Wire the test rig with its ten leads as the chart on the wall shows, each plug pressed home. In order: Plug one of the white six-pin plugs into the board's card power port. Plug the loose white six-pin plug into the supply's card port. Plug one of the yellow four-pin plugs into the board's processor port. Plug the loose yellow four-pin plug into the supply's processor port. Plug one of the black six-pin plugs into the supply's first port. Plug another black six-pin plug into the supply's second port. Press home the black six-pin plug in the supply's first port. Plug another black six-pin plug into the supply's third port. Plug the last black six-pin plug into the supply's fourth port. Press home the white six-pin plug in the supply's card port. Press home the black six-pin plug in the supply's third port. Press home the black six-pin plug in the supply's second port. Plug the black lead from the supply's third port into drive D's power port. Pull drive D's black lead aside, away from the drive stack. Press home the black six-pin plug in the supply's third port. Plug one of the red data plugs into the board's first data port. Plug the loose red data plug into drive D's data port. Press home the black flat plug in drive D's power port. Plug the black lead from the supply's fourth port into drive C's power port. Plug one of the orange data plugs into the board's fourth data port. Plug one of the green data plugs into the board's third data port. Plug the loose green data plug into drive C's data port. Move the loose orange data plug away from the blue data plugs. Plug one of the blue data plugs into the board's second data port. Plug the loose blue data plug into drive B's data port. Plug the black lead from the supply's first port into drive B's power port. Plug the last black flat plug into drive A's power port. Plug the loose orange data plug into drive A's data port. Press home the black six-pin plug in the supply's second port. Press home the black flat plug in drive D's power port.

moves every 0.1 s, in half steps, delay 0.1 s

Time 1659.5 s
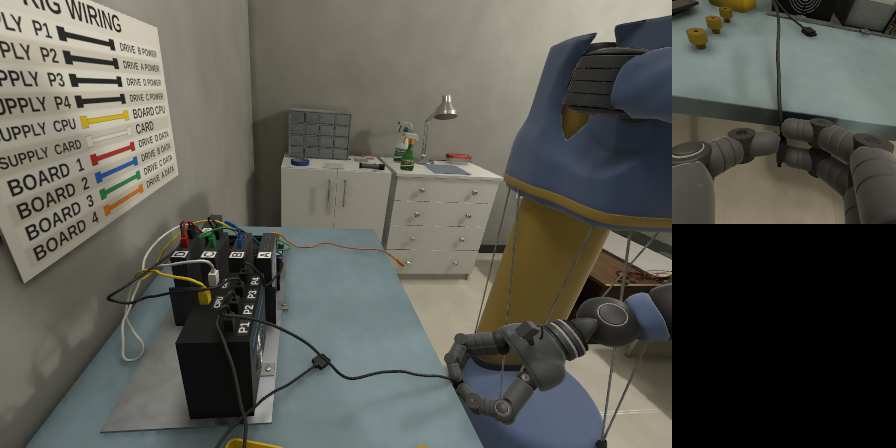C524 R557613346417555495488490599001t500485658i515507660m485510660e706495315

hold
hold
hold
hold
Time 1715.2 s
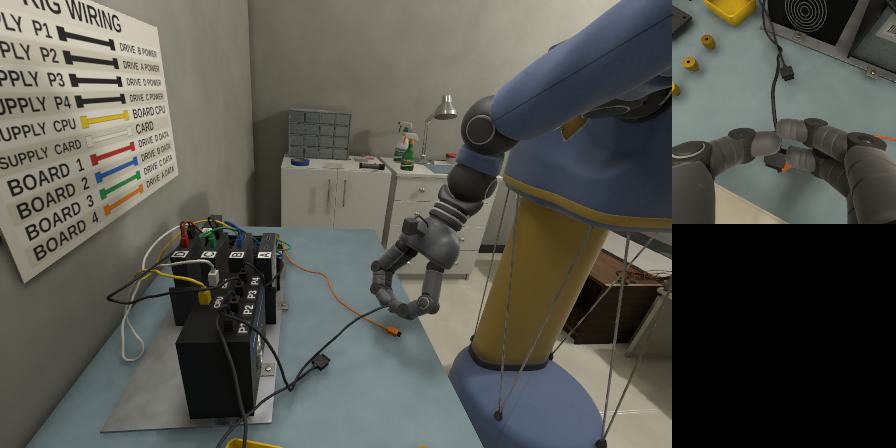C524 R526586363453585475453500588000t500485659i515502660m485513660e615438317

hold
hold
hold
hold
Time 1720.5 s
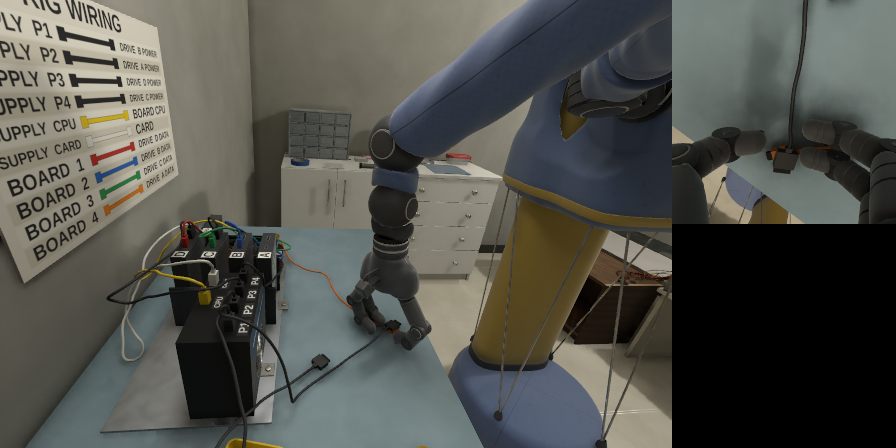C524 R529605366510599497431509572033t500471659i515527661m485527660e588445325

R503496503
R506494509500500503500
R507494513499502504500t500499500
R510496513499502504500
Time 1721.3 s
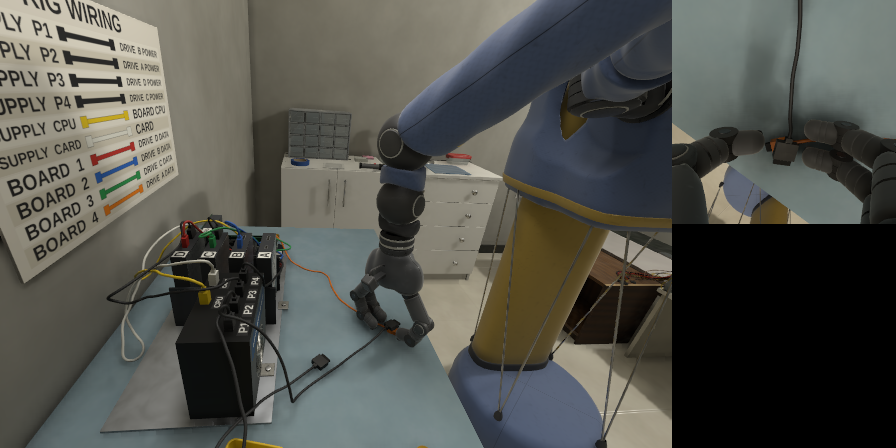C524 R530605368506600496432507573037t500469659i515529661m485530660e590445324

R503500503
hold
R501498501
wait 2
Rt500505500i500495500m500495500
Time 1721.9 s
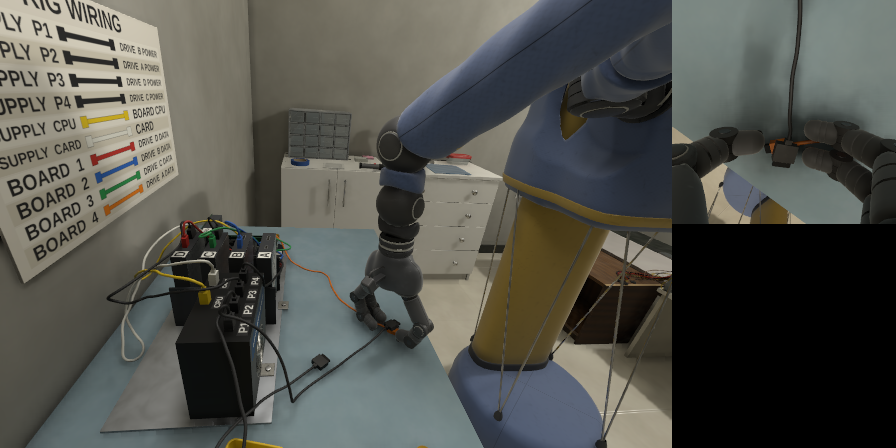C524 R530606368506600496432507573037t500469659i515529661m485530660e590446324

Rt500506500
Ri500494500m500495500
Rt500503500i500494500m500495500
Ri500494500m500495500
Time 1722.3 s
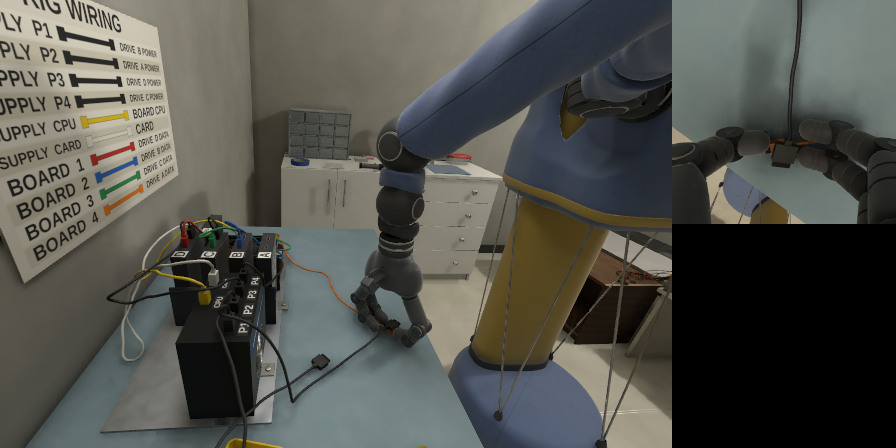C524 R530606368506600496432507573027t500475659i515523661m485525660e590446324

Rt500502500i500494500m500495500
Rt500503500i500494500m500495500
Rt500504500i500494500m500495500
Rt500504500i500494500m500495500
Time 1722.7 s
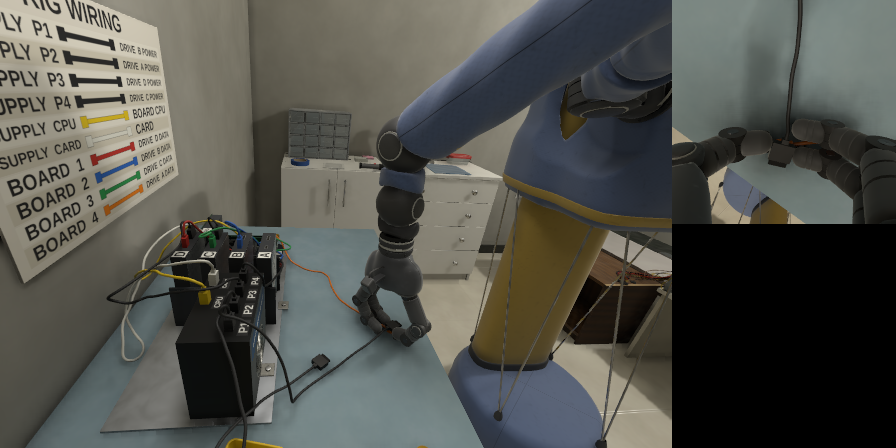C524 R530606368506600496432507573018t500477659i515516661m485519660e590446324

Rt500499499i500494499m500500499
Ri500494499
Ri500494499
Ri500494500
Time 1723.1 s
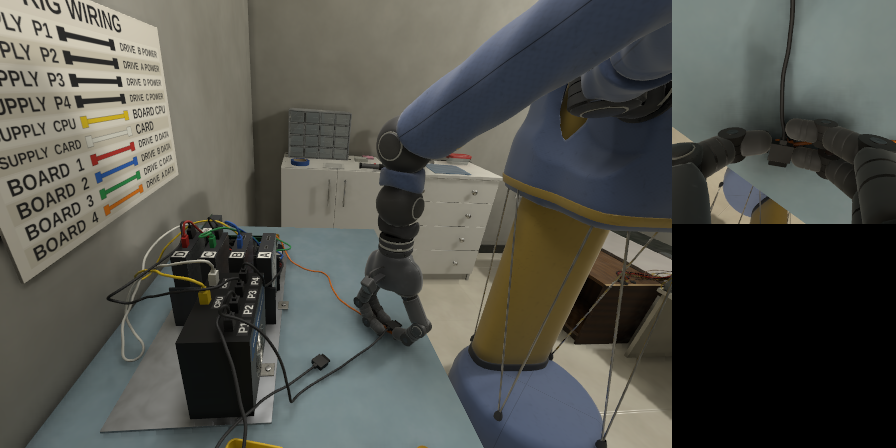C524 R530606368506600496432507573015t500476659i515510660m485518660e590446324

Ri500494500
Rt500503500i500499499
Rt500507498i500497497m500497499
Rt500510496i500495496m500494498
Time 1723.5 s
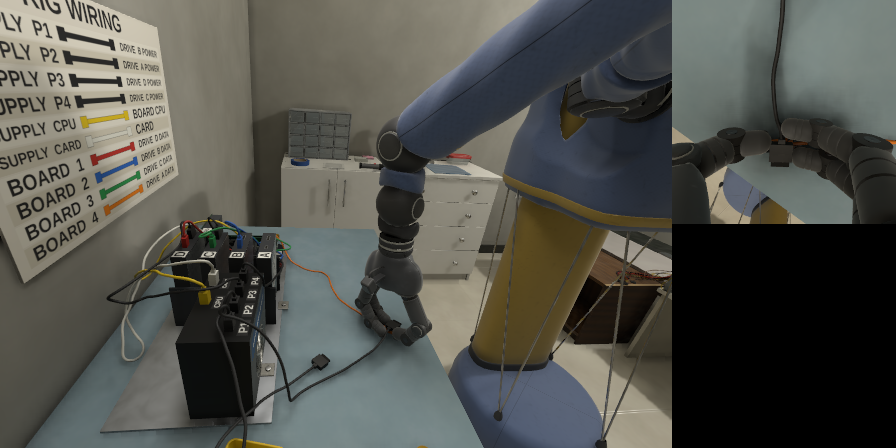C524 R530606368506600496432507573014t500476659i515507661m485519660e590446324

Rt500511495i500492495m500492497
hold
Rt500510496m500491497
hold
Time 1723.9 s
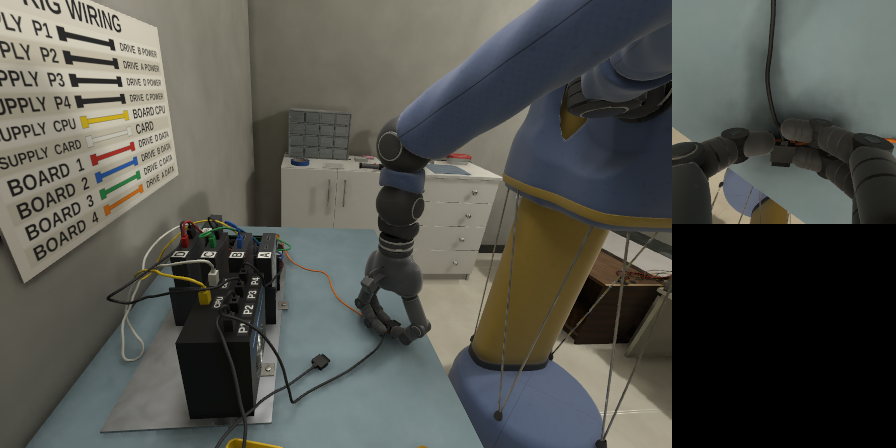C524 R530606368506600496432507573010t500480658i515506660m485519660e590446324

hold
Ri500492496m500491496
hold
R503492503
R501486501
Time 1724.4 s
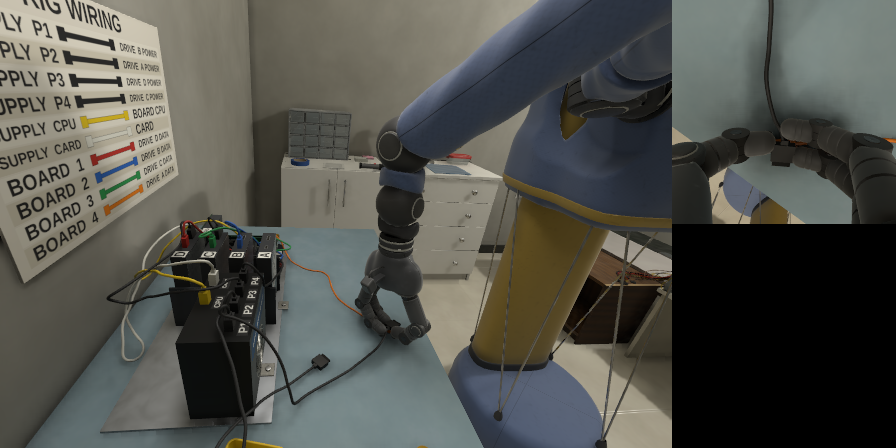C524 R530606368506600496432507573010t500480658i515506660m485519660e590446324

R500476500
R500470500
R499464499
R497462497e506478506
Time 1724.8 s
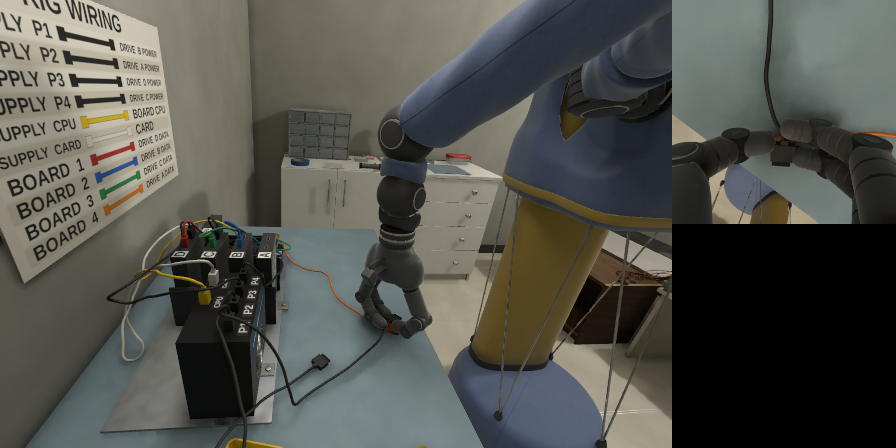C524 R530601368506600496432507573010t500480658i515506660m485519660e591443324

R499474499e500486506
Re496498501
hold
hold
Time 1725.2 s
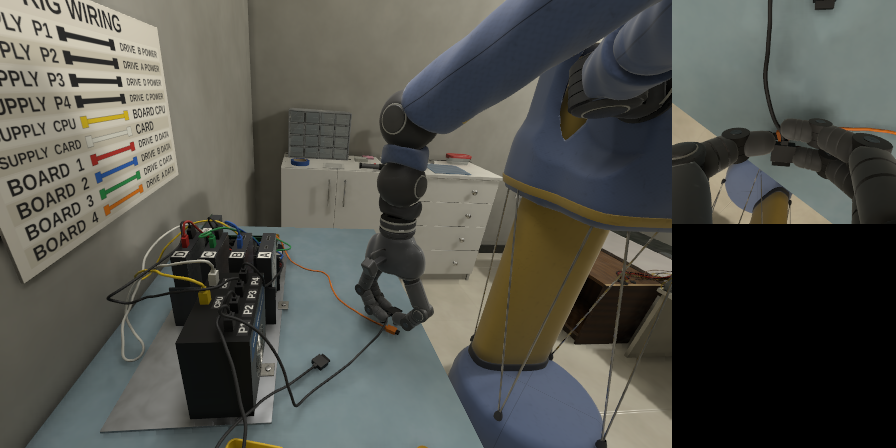C524 R529597368506600496432507573010t500480658i515506660m485519660e592439325

hold
hold
hold
R496452513496504507500
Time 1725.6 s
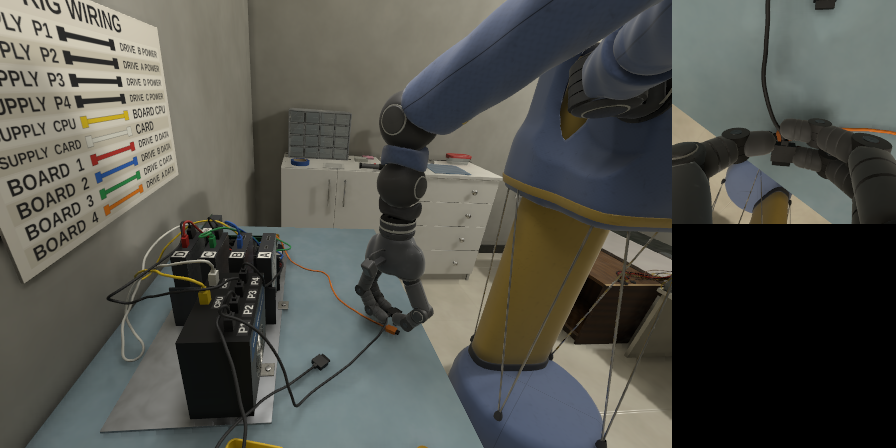C524 R529597368506600496432507573009t500480658i515505660m485519660e592439325

R487410524491510511500
R484392530487514515500e514428526
R477398531487514518500e514430528
R467408529487514524500e512440527
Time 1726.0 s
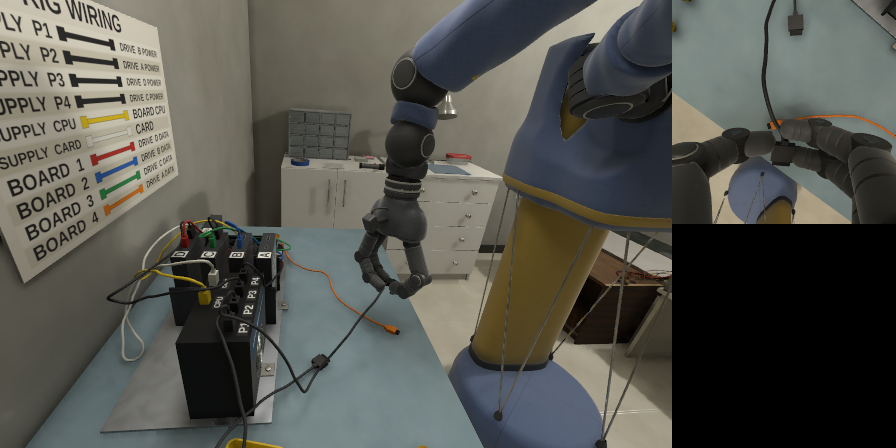C524 R526579372496599489437506578009t500480658i515505660m485519660e596428328

R457420528486514528500
R453434526483514531500
R452444525484514532500
R452452522484512532500
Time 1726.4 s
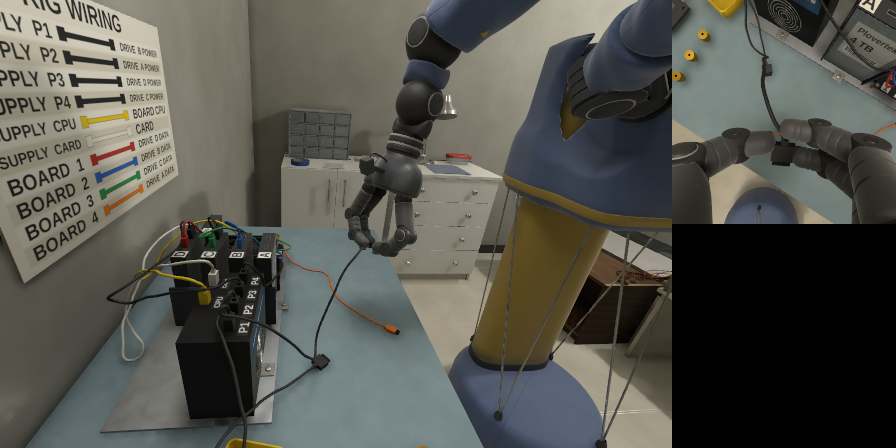C524 R516564377475594479445504583009t500480658i515505660m485519660e598416334

R452458522484512535500
R452462522484514535500
R455466519487514535500e490512498
R455472516487514535500e492526489
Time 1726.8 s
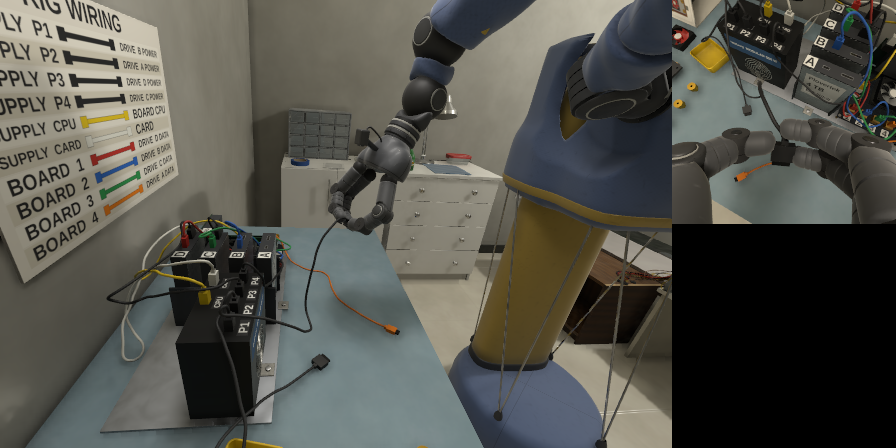C524 R504555381450582473453500588009t500480658i515505660m485519660e596414336

R457476516487516535500e496546473
R457480514488516537500e506566458
R459484512491516537500e520586444
R464490512493514532500e535598435
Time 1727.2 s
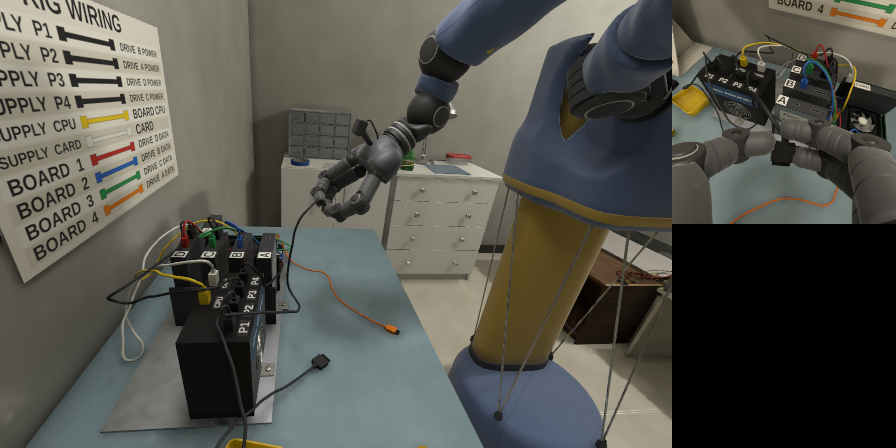C524 R493550384429565473463497593009t500480658i515505660m485519660e596420332

R472494511493514530500e547598434
R476494510494514528500e562618429
R479496507495512524500
R482498507497510523500
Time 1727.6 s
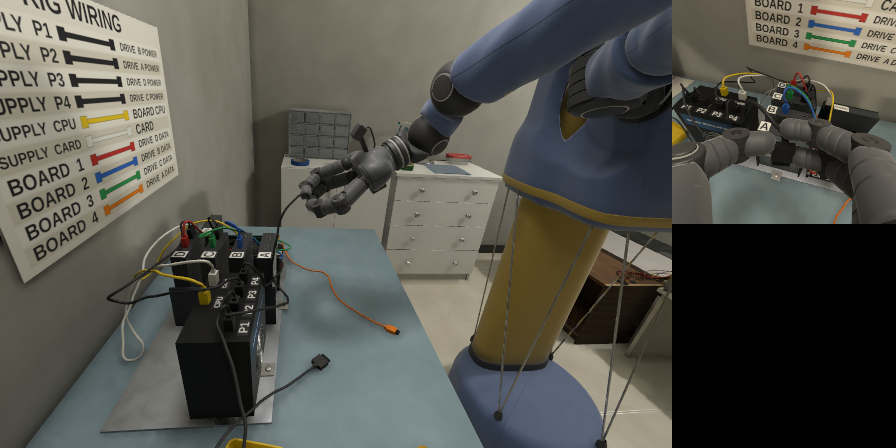C524 R486548385415548478472495596009t500480658i515505660m485519660e604437321

R482498507498512521500
R480498505498512521500
R479498504498512524500
R480500505498512524500
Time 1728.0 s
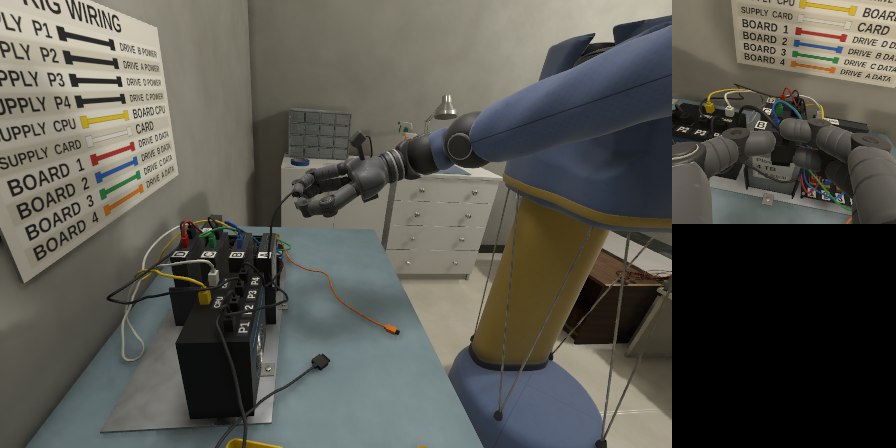C524 R481548387408535483480494598009t500480658i515505660m485519660e616463310

R474502505498514527500
R465508507500516534500
R459520507500516534500
R460534505500512528500e490624515
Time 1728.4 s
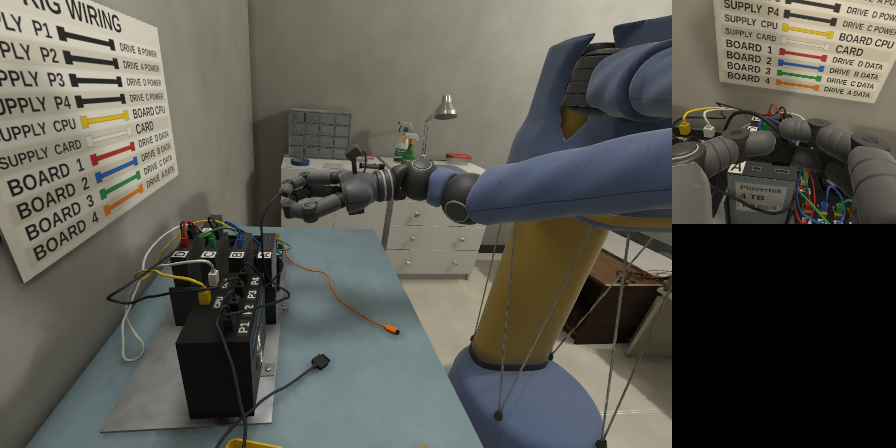C524 R474549388402516493491491599009t500480658i515504660m485519660e621491307

R466544508500508520500
R473550510
R483540508
R494518506
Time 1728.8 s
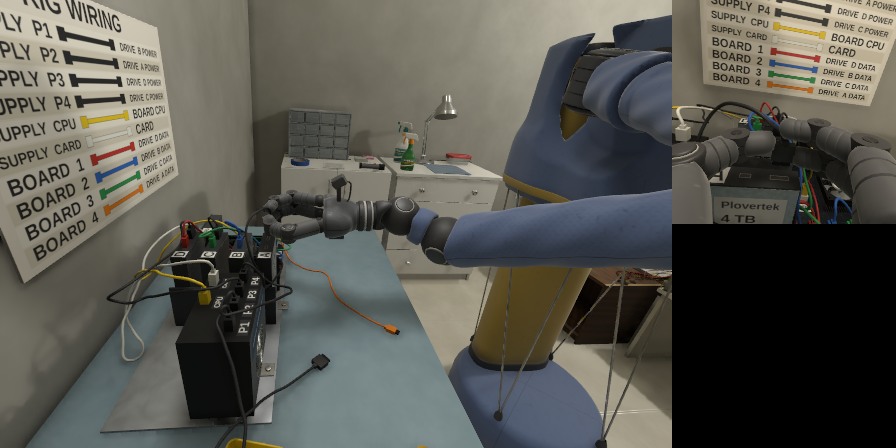C524 R466558389400506498497491600009t500480658i515504660m485519660e619512310

hold
hold
hold
hold
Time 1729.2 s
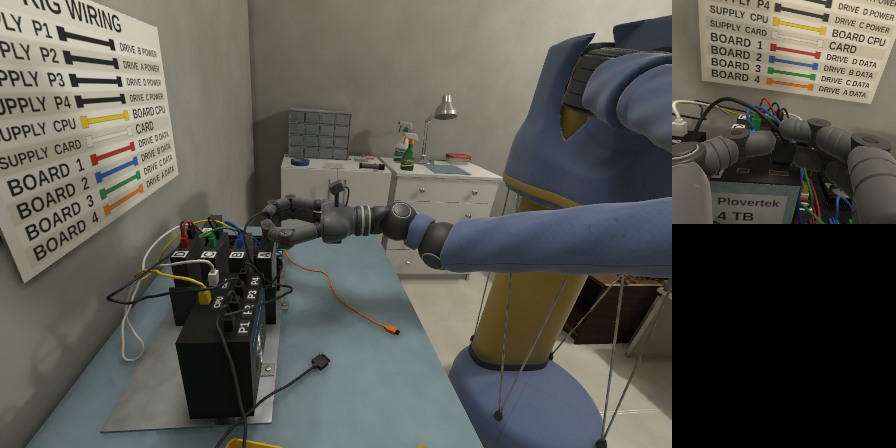C524 R466560389400505497497491600009t500480658i515504660m485519660e618515311

hold
R501498504
hold
hold
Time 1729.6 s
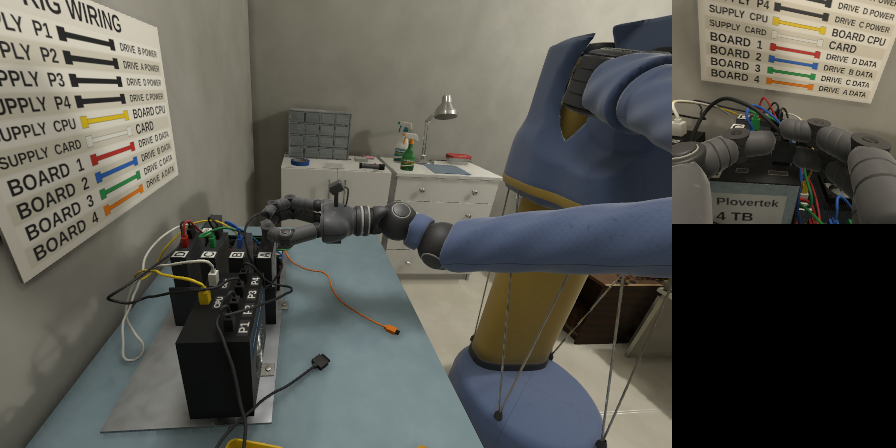C524 R466560389400505497497491600009t500480658i515504660m485519660e618515311

hold
hold
hold
hold
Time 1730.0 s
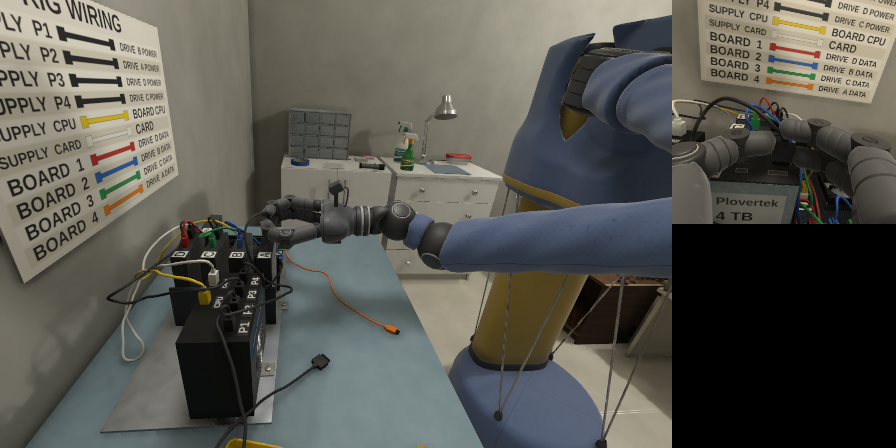C524 R466560389400505497497491600009t500480658i515504660m485519660e618515311

hold
hold
hold
hold
